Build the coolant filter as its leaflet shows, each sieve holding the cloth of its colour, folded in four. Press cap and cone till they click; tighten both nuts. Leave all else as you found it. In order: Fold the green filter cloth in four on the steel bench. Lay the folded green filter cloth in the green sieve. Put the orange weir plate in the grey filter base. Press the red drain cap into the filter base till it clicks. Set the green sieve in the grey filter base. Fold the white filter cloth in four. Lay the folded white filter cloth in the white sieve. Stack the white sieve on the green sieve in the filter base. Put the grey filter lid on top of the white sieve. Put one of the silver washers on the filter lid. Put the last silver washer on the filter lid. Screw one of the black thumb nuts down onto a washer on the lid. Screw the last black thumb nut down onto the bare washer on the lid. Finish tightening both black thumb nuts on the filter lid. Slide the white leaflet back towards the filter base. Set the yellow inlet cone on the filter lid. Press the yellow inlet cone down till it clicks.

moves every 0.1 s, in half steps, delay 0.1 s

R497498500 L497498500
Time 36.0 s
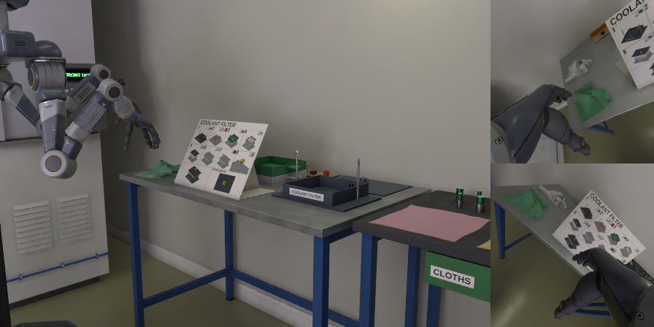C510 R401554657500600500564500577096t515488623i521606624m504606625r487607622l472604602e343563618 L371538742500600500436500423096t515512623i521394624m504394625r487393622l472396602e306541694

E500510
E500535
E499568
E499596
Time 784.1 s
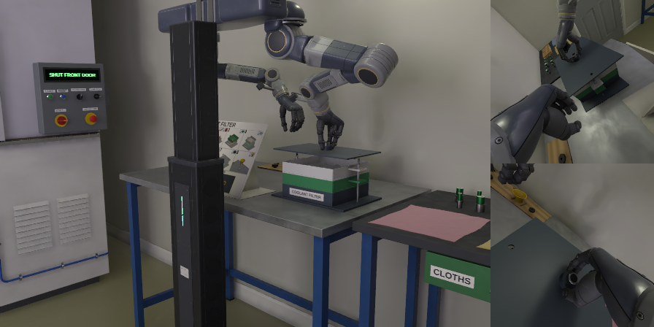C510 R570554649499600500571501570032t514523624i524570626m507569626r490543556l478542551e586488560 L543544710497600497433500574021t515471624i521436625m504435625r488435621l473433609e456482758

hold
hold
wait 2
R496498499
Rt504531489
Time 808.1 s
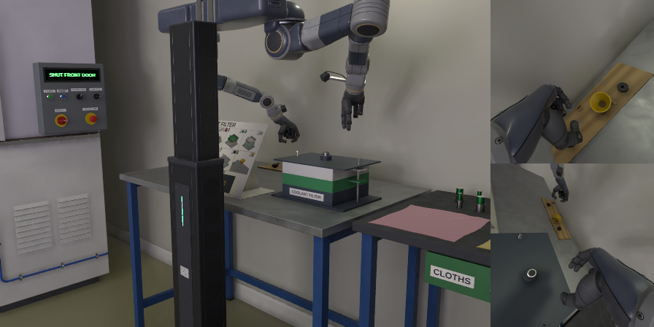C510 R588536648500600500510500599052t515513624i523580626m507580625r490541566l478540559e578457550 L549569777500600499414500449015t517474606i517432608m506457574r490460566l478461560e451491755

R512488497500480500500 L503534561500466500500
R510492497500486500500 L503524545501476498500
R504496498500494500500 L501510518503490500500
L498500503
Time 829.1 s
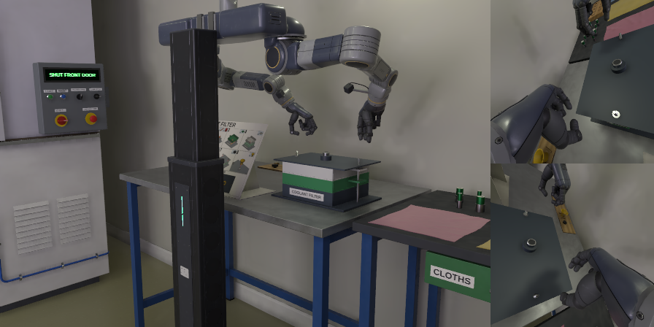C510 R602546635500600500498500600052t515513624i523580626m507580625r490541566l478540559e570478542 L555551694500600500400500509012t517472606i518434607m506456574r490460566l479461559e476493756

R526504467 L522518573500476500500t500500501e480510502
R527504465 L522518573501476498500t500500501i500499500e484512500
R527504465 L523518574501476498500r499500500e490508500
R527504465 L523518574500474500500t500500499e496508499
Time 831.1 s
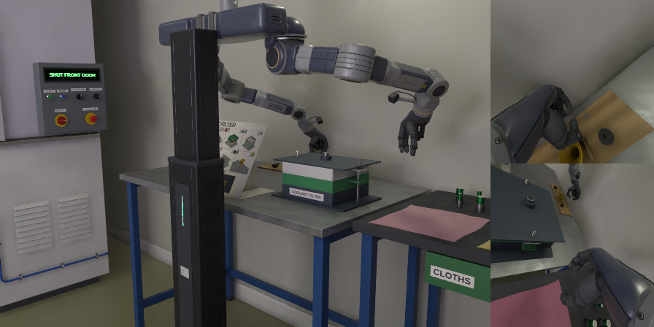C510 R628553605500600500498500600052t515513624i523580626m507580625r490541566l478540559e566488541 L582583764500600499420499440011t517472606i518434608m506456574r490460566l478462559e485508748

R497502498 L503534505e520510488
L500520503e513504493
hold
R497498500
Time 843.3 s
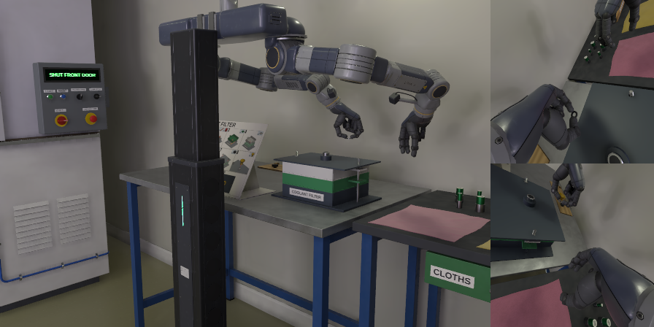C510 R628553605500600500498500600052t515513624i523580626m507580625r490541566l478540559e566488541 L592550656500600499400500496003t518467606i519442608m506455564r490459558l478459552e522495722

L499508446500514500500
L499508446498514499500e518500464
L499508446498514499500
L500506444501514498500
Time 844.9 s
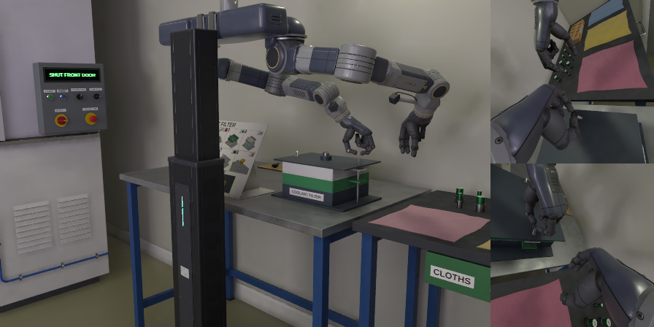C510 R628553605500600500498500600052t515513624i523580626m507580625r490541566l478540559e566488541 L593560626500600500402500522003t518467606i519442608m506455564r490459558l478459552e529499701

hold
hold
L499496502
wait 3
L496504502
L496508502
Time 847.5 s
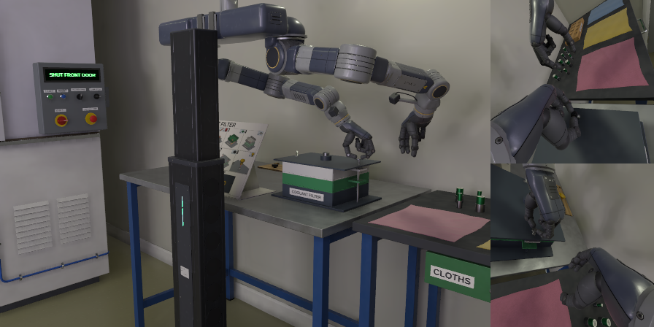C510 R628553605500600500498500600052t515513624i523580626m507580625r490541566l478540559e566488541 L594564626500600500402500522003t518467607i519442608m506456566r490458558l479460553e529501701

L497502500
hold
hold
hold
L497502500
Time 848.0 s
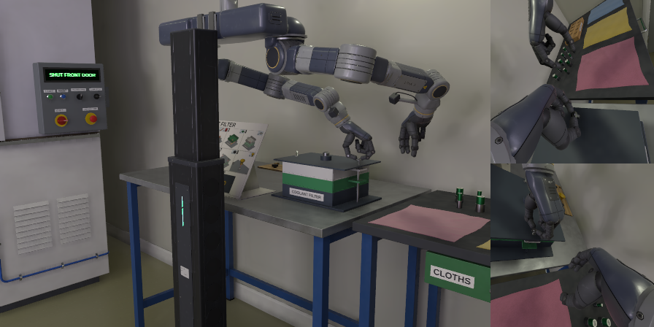C510 R628553605500600500498500600052t515513624i523580626m507580625r490541566l478540559e566488541 L594564626500600500402500522003t518467607i519442608m506456567r490459560l479460554e529502701

L497504500
L496506499
L496506499
L497506500
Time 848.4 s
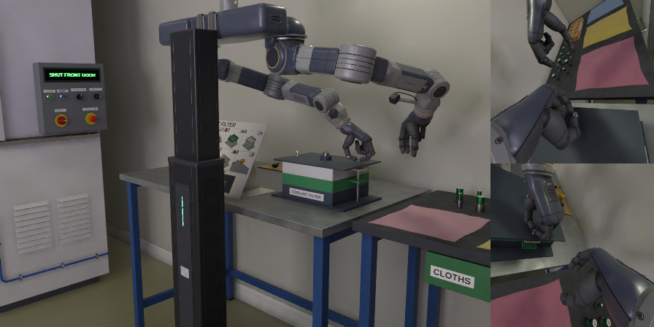C510 R628553605500600500498500600052t515513624i523580626m507580625r490541566l478540559e566488541 L594566626500600500402500522003t518467607i519442608m506456567r490459560l479460554e529502701

L497506500
L497506500
L497504500
hold
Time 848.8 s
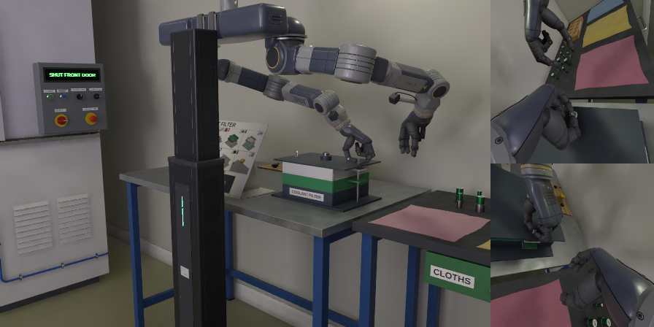C510 R628553605500600500498500600052t515513624i523580626m507580625r490541566l478540559e566488541 L594567626500600500402500522003t518467607i519442608m506456567r490459560l479460554e528503700

hold
Li500502499m500500501r500500501
hold
hold
Lt500499500i500501500r500500499
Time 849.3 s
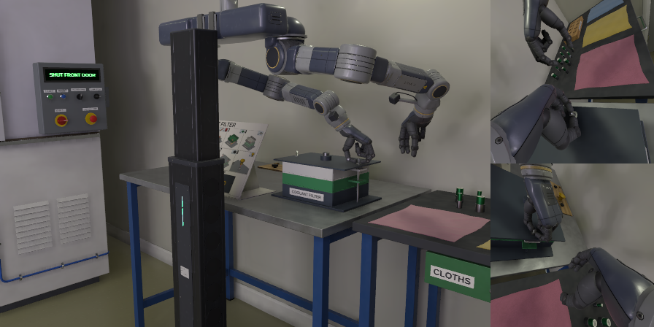C510 R628553605500600500498500600052t515513624i523580626m507580625r490541566l478540559e566488541 L594567626500600500402500522003t518467607i519442608m506456568r490459560l479460554e528503700

Lt500501500i500499500m500500499r500500499
Lt500503500i500498500
Lt500504500i500496500
Lt499507500i499491500m500500503r500500502l500500502
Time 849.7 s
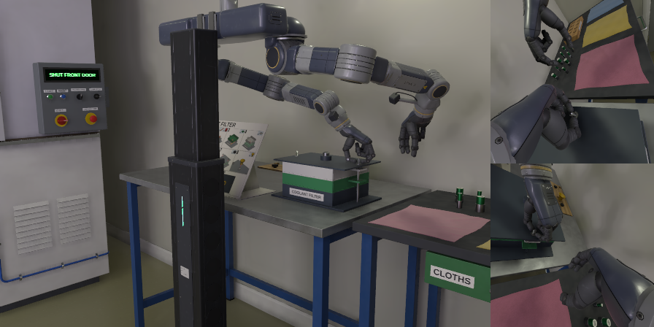C510 R628553605500600500498500600052t515513624i523580626m507580625r490541566l478540559e566488541 L594567626500600500402500522005t518469607i519441608m506456567r490459560l479460554e528503700

Lt499505500i499492500m500500505
L496500499m500500506
Lr500500502l500500502
hold
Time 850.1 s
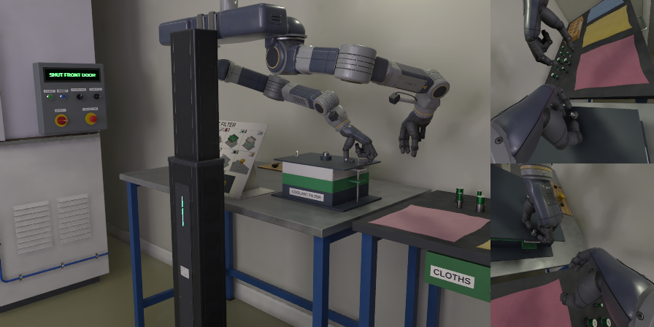C510 R628553605500600500498500600052t515513624i523580626m507580625r490541566l478540559e566488541 L594567626500600500402500522015t517474607i518432608m506456572r490459562l478460556e528503700

Lm500500501r500500502l500500502
Lr499500502
hold
Lr500500502l500501501
Lr500501501
L496494502r500501501
L496472502e506482502
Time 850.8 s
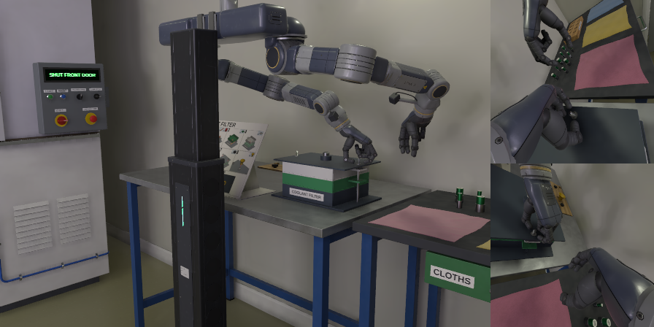C510 R628553605500600500498500600052t515513624i523580626m507580625r490541566l478540559e566488541 L594567626500600500402500522015t517474607i518432608m506456574r490459565l478461559e528503700

L497450500l501500500e508468506
L497442500
L497444500
L497464500
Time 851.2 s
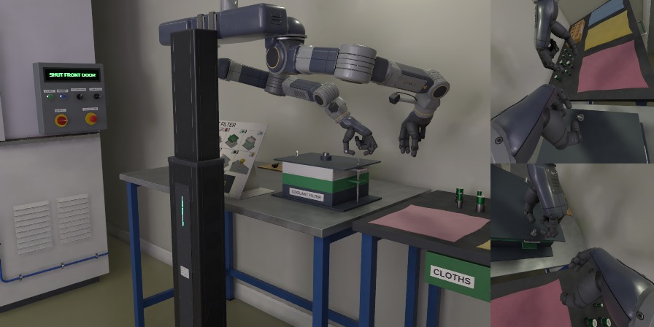C510 R628553605500600500498500600052t515513624i523580626m507580625r490541566l478540559e566488541 L594559626500600500402501522015t517474607i518432608m506456574r490460566l479461559e529498702

hold
hold
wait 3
L496500499
hold
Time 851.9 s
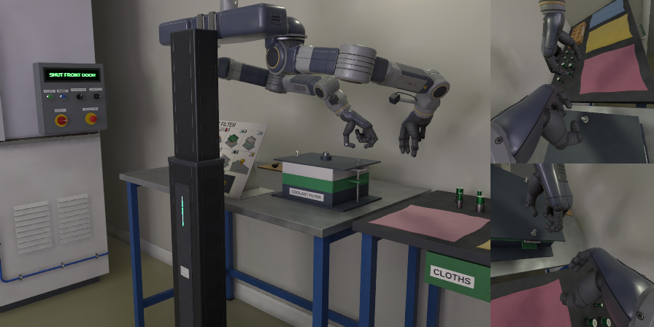C510 R628553605500600500498500600052t515513624i523580626m507580625r490541566l478540559e566488541 L594555626500600500402500522015t517474607i518432608m506456574r490460566l479461559e530497702

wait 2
Lt500500501i499498502m500500501
Lt501506508i499491511m499499512
Lt502519516i501477517m498486535
Lt501529516i503469514m499463547
Lt497531508i505475506m501442538
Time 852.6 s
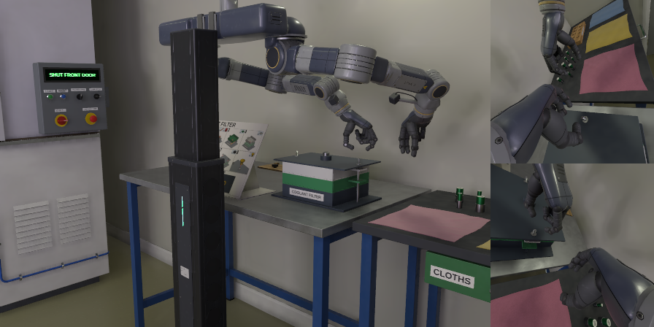C510 R628553605500600500498500600052t515513624i523580626m507580625r490541566l478540559e566488541 L594555626500600500402500522027t518481615i516422619m506456588r490460566l479461559e530497702

Lt498520501i506488500m502456518
Lt497510498i504495498m501472502
Lm500488499
Li501496499m500493499
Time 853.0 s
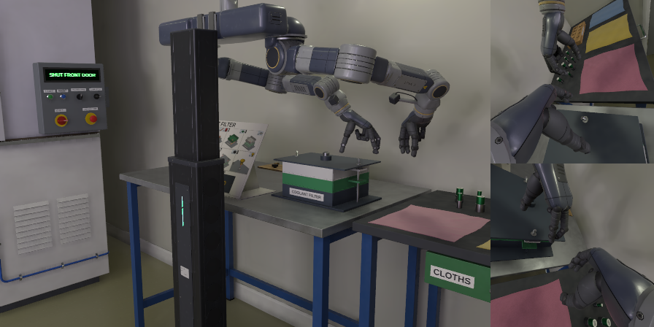C510 R628553605500600500498500600052t515513624i523580626m507580625r490541566l478540559e566488541 L594555626500600500402500522096t516511623i523398626m506401626r490460566l479461559e530497702

R496498502 L495498503t500492501i501501500m500504500
R490494515 L485494529500498500500t500483502i501510500m500512500
R484490530e508490503 L477488558500496500500t500484501i500512500m500512500
R481488541e508490503 L472484575500494500500t500487500i500511500m500512500
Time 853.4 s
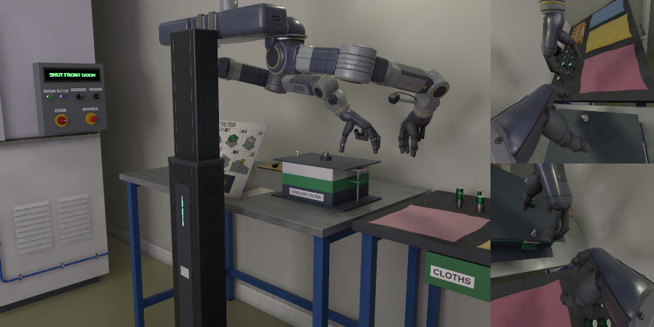C510 R627553606500600500498500600052t515513624i523580626m507580625r490541566l478540559e567488541 L593554628500600500402500522089t515504624i524401626m506400625r490460566l479461559e529497705

R480488542e511492506 L471484576500494500500t500489500i500510500m500512500
R479488540e511492506 L470484573500494500500t500493500i500512500m500512500
R480488538e511492506 L470484571500494503500t500498500i500504500m500502500
R482490536e512494507 L470484571500494503500t500488499i500502500m500503499r500500499e466490557
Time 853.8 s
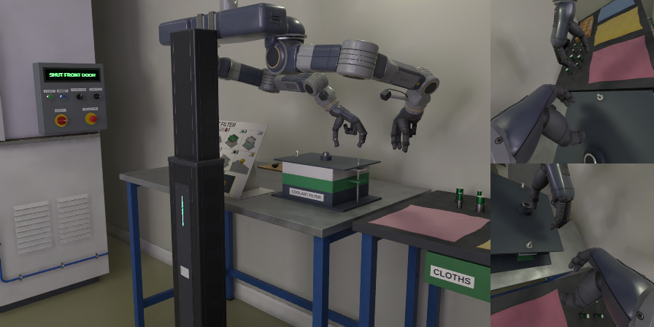C510 R623550616500600500498500600052t515513624i523580626m507580625r490541566l478540559e569484542 L586550647501600499401501516056t515489624i524418626m506417625r490460566l479461559e521496723

R482490536e514492508 L472484572500494500500t500499500i500502500m500503500r500500501e461492556
R480488538 L470486573500494500500t500490499i500507499m500507499r500500499e458494554
R479488540 L471486573502494501500t502476494i499517497m500515497r500500497l500500498e457490552
R479488540 L471484573502494501500t500502500i500501500m500501500r500499500l500500501e453490550
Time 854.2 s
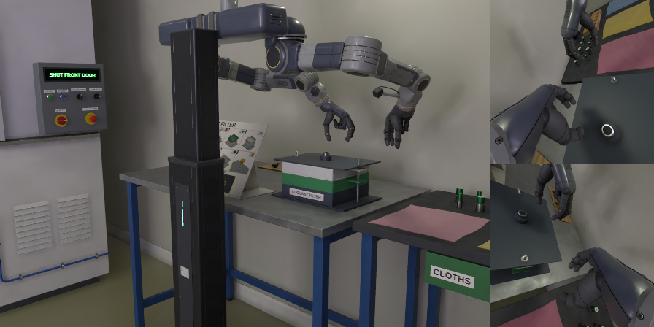C510 R620549623500600500498500600052t515513624i523580626m507580625r490541566l478540559e571483543 L581548661500600499401500512048t515484624i524420625m506420625r490460566l479461559e514495733

R481490541 L472484572500494500500i500496501r500500501l500500501e449494546
R479494547500502500500 L472492572500494500500e445496544
R475498554 L470504571500490500500e448498538
R473498560500502500500 L472510572500488500500i500499500
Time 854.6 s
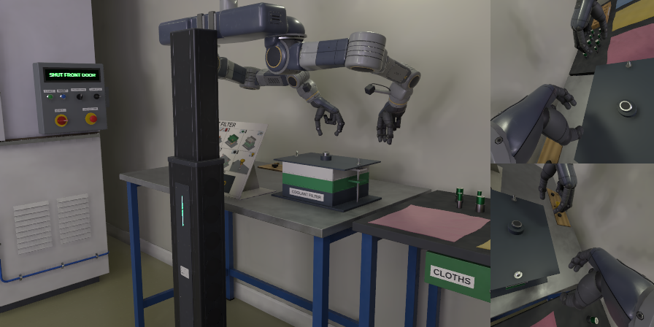C510 R616547633500600500499500600052t515513624i523580626m507580625r490541566l478540559e575480546 L575545677500600500400500508047t515483624i523422626m506422625r490460566l478461560e502493744

R473498560500504500500 L472510572500488500500
R473500560e534488531 L472508572502488501500
R473500560501504498500e534482534 L470508571502490501500
R473500560e536482541 L470508571500490500500
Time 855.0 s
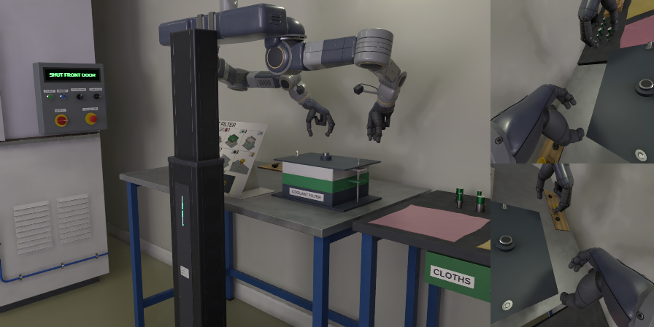C510 R611547648500600499501501600052t515513624i523580626m507580625r490541566l478540559e584476554 L569547695500600500400500497049t515486624i524421626m506421625r490460566l478461560e486494752

R473498557500502500500e535482543 L470510571500488500500
R472498559502504501500e534482544 L472508572500488500500
R473500560e535480550 L472508572500488500500
R473500560501502498500e534480554 L472508572500488500500
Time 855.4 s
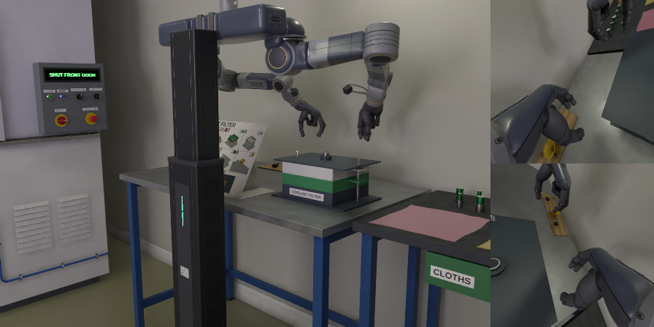C510 R606547659499600500504500600052t515513624i523580626m507580625r490541566l478540559e589473561 L564549709500600500401500490049t515486624i524421626m506421625r490460566l478461560e475495756

R474500559501504498500e532480560 L472510572500488500500
R474500559500504500500 L472508572500488500500
R474498559 L470508571500488500500
R473500560500502500500 L471510569500488500500e453494501
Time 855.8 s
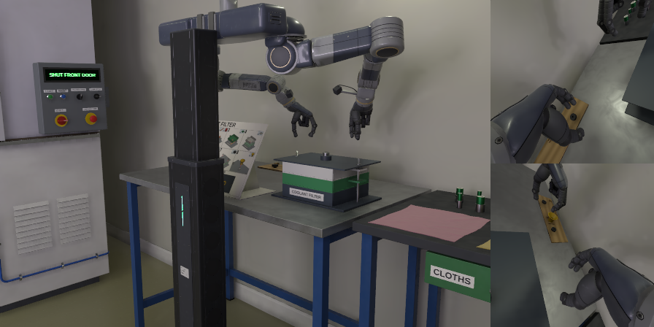C510 R601548673500600500506500600052t515513624i523580626m507580625r490541566l478540559e596468574 L558552725500600500402500481049t515486624i524421626m506421625r490460566l478461560e462495757

R474500559501504498500 L473510570502488501500
R474500559501504498500e517484569 L473508570502490501500
R474502559500504500500e515490572 L473508570500490500500
R475512561500504500500 L474514566500488500500
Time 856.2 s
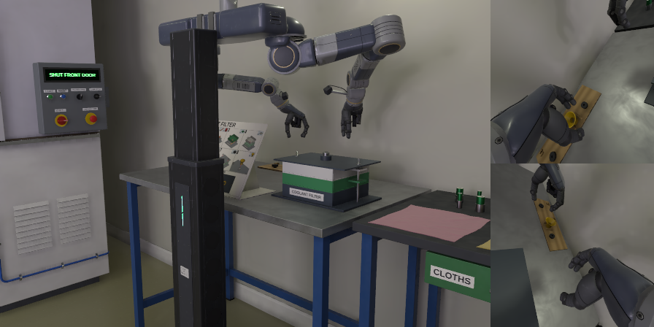C510 R596548686500600500508500600052t515513624i523580626m507580625r490541566l478540559e601465589 L553554741499600500404499472049t515486624i524421626m506421625r490460566l478461560e452494757

R475524567501506498500 L476522560500490500500
R475530567501508498500 L477528558500490500500
R475532567500508500500e504528579 L477528558500490500500e481508495
R477532566500508500500e500530578 L478526557500490500500e487504497
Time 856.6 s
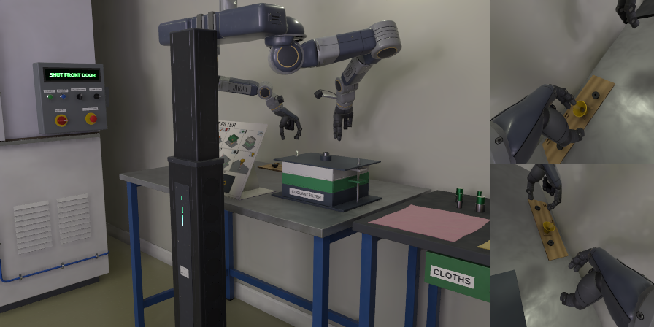C510 R590553701500600500512500599052t515513624i523580626m507580625r490541566l478540559e603468605 L547559755500600499406499465049t515486624i524421626m506421625r490460566l478461560e445495756

R477530566501508498500e495536575 L477526558501490498500e488506496
R477530566501508498500e489536575 L477526556501490498500
R478530564500508500500 L478524554502490501500
R486520540 L486516535
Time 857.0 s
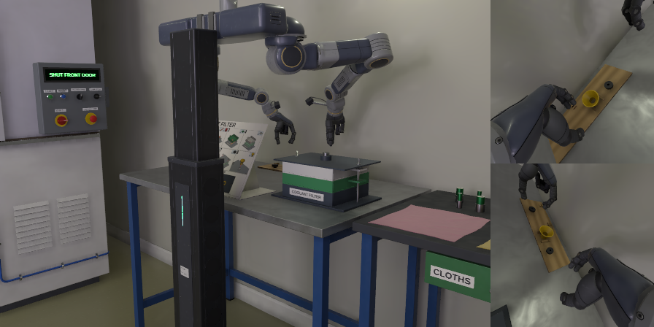C510 R586560716500600499518501598052t515513624i523580626m507580625r490541566l478540559e602475622 L543565768500600499409500458050t515486624i524421626m506421625r490460566l478461560e442497755

R495504513503502500500
R500498497 L500498497501500498500
hold
R499498494
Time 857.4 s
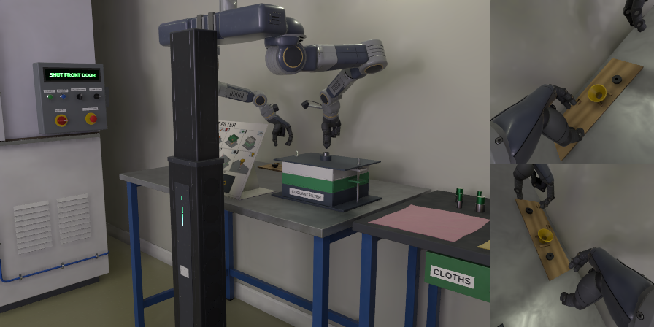C510 R584563722500600500521500598052t515513624i523580626m507580625r490541566l478540559e601479628 L541567773500600500410500456050t515486624i524421626m506421625r490460566l478461560e441498755

L500498497
hold
R500500497 L501498496
R501500496 L502498494
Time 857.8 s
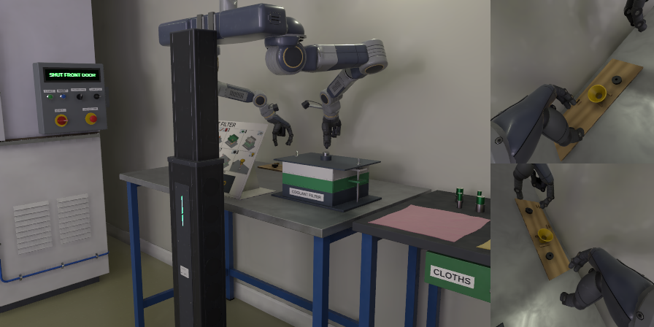C510 R584562722500600500521500598052t515513624i523580626m507580625r490541566l478540559e601479627 L541567773500600500410500455050t515486624i524421626m506421625r490460566l478461560e441498754

hold
hold
hold
hold
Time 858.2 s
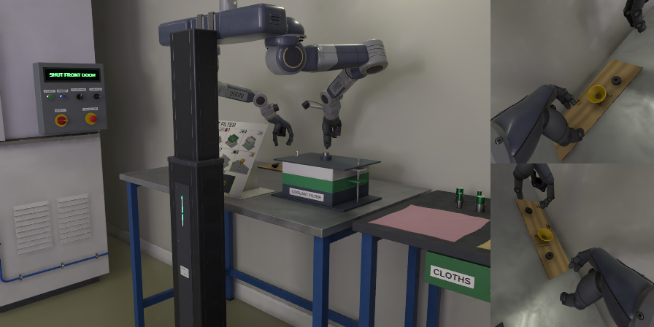C510 R584563722500600500521500598052t515513624i523580626m507580625r490541566l478540559e601479627 L541567773500600500410500455050t515486624i524421626m506421625r490460566l478461560e441498755

R489512527500504500500 L492510524500496500500
R480526558500506500500 L482522549500492500500
R476534570500508500500e468534574 L476528560500490500500
R476532570500508500500e462528574 L476528560500490500500
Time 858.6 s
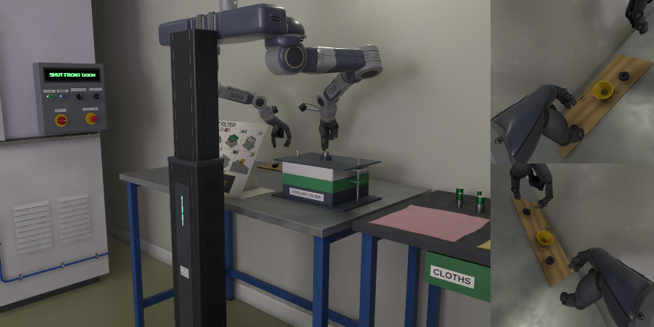C510 R582566730499600500524500597052t515513624i523580626m507580625r490541566l478540559e599482634 L539570780500600500412500452050t515486624i524421626m506421625r490460566l478461560e441499754

R475530567501508498500 L477528558500490500500
R478532561501508498500 L479526552500490500500
R485540545 L486530535e513510500
R492548529 L495536516
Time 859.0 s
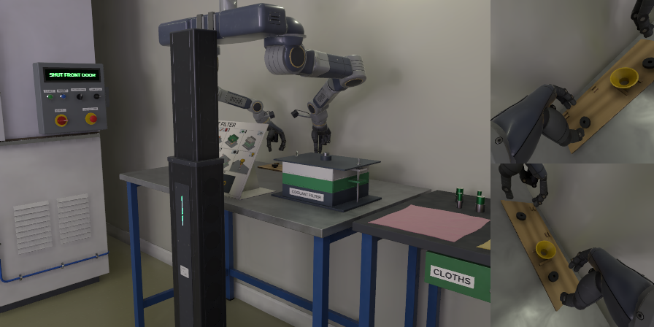C510 R577574745500600499529501596052t515513624i523580626m507580625r490541566l478540559e590489649 L534577793500600499416499446050t515486624i524421626m506421625r490460566l478461560e441502753

R494552523 L498540509
R495548519e465536528 L497538508
R497528510 L498522503
R499508502 L498506499
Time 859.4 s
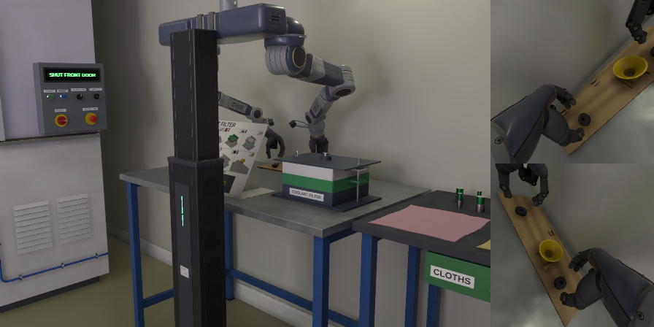C510 R576585750500600499529501596052t515513624i523580626m507580625r490541566l478540559e583498655 L534586795499600499416499446050t515486624i524421626m506421625r490460566l478461560e444506753

hold
hold
hold
hold
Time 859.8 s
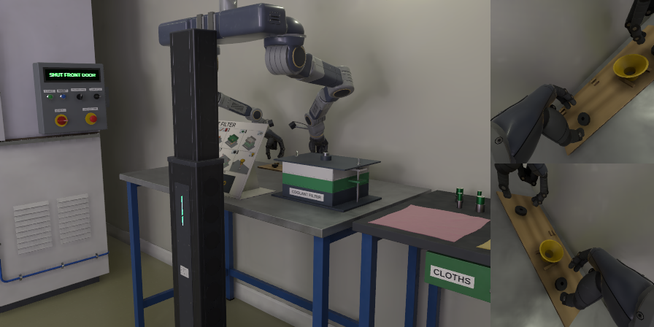C510 R576586751500600500529500596052t515513624i523580626m507580625r490541566l478540559e582498656 L534586795500600499416499446050t515486624i524421626m506421625r490460566l478461560e444507752

hold
R499496494
R499496494
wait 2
R500512497 L500510497
